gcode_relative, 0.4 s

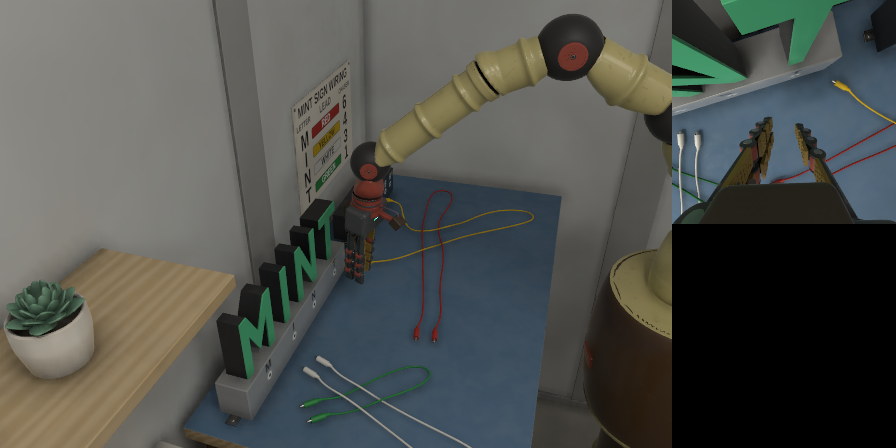R 715 -48 106, 10 -6 -99, -45 -89 1, 36. Base. Camera 571 1056 909, 15 -84 -52, -99 -15 -4

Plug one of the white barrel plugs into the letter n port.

G91 G1 X21.9 Y95.6 Z-8.3 A-0.2 B0.0 C-3.2 S35.5
